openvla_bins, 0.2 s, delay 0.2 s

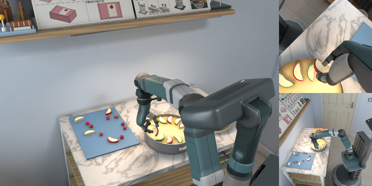R 67 163 1296, 59 62 52, -69 72 -8, 11, tips 15 28 124, 15 64 125, 6 44 68. Base. Camera 894, 1 -87 -50

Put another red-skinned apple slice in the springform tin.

162 126 133 94 84 120 0 128 128 128 128 128 128 128 128 128 128 128 128
